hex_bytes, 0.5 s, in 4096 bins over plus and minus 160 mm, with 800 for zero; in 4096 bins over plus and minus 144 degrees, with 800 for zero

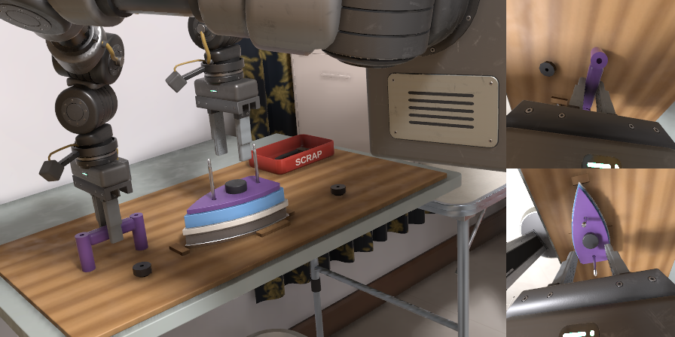R -67 309 1045, 0 100 0, -67 0 75, 52. L -271 399 958, 0 100 0, -64 0 77, 20. Base. Camera 1237, -3 31 95, 99 10 0

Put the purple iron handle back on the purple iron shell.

4AC7326DB8027FE57B8736D47A2375800800800FF7800800800
